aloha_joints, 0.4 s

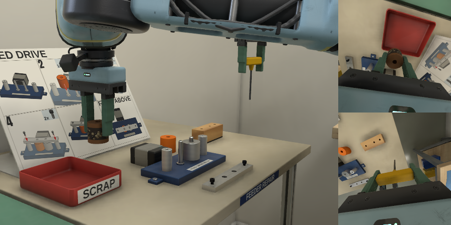R joints 145 59 -111 110 107 -91 60, 454 -311 210, 0 0 -100, -20 -98 0, 79. L joints 122 33 -100 83 -82 85 -44, 573 196 117, 1 0 -100, 100 -6 1, 40. Torso joints 434. Base. Camera 55 748 289, 53 -83 -19, -84 -54 0
[2.127, 0.577, -1.749, 1.448, -1.438, 1.482, -0.775, 0.36, 2.534, 1.026, -1.930, 1.916, 1.873, -1.587, 1.045, 0.72, 0.434, 0.000, 0.000, 0.000]

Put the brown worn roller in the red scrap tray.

[2.089, 0.596, -1.791, 1.323, -1.450, 1.430, -0.921, 0.01, 2.535, 1.027, -1.930, 1.917, 1.874, -1.589, 1.045, 0.63, 0.434, 0.000, 0.000, 0.000]
